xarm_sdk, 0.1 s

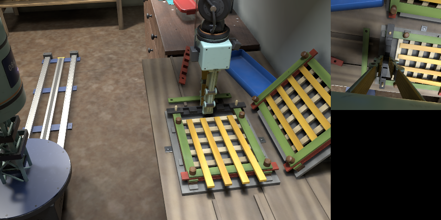R 806 -312 41, 0 0 -100, 0 -100 0, 23. Camera 563 -1142 706, 10 77 -63, 99 -13 -1
arm.set_servo_cartesian([805.8, -312.3, 41.2, 179.8, 0.0, 0.1])
arm.set_gripper_position(109)

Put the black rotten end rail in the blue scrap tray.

arm.set_servo_cartesian([805.8, -312.2, 52.3, 179.8, 0.1, 0.1])
arm.set_gripper_position(0)
